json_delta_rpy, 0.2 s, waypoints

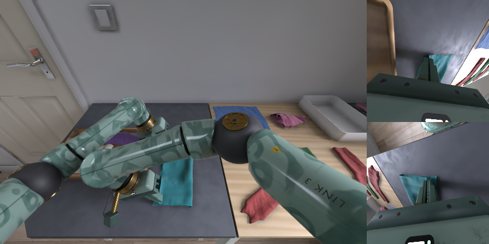R 374 79 23, 2 -47 -88, -2 88 -47, 2. L 585 68 24, 0 -48 -88, 0 -88 48, 2. Base. Head 0 42. Camera 193 0 501, 74 0 -67, 0 -100 0

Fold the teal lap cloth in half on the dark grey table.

{"right": {"position": {"x": -0.1, "y": 0.3, "z": 0.0}, "rotation": {"roll": -0.7, "pitch": 0.0, "yaw": 0.0}, "grip": 0.11}, "left": {"position": {"x": 0.0, "y": 0.1, "z": -0.4}, "rotation": {"roll": -0.1, "pitch": 0.0, "yaw": 0.0}, "grip": 0.11}, "base": {"forward": -0.1, "left": -0.6, "turn_left": 0.0}, "head": {"pan": -0.7, "tilt": 0.4}}
